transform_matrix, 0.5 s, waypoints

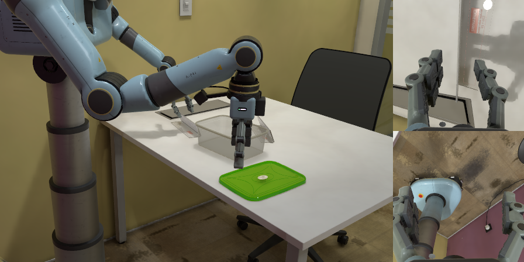R 515 -241 270, 0 0 -100, 0 -100 0, 104. L 249 627 81, 31 20 -93, -78 -50 -37, 44. Camera 529 -1101 647, -12 93 -35, 99 14 2
right matrix: 1.000 0.000 0.000 0.515 0.000 -1.000 0.000 -0.241 0.000 0.000 -1.000 0.270; gripper: 0.104
left matrix: 0.545 -0.778 0.313 0.249 -0.839 -0.505 0.205 0.627 -0.001 -0.374 -0.927 0.081; gripper: 0.044

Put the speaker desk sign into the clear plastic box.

right matrix: 1.000 0.000 0.000 0.516 0.000 -1.000 -0.001 -0.241 0.000 0.001 -1.000 0.270
left matrix: 0.544 -0.782 0.305 0.267 -0.839 -0.502 0.210 0.641 -0.011 -0.370 -0.929 0.031; gripper: 0.030
